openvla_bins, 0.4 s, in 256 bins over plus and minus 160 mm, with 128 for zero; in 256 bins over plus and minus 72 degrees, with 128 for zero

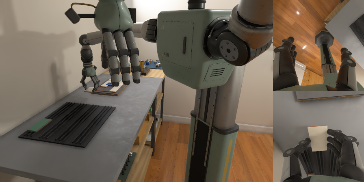R -310 -20 1357, 3 94 34, 97 6 -24, 45, tips 0 -31 145, 23 32 147, 0 32 147, -23 32 147. L -52 -51 469, 0 94 35, -42 -31 85, 126, tips 0 76 145, 23 -74 147, 0 -74 147, -23 -74 147. Base. Camera 537, 0 -94 -35

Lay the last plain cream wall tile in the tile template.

149 101 206 127 129 128 61 128 128 128 128 128 128 128 128 128 128 128 128 128 128 128 128 128 128 255 128 128 128 128 128 128 128 128 128 128 128 128 128 128 128
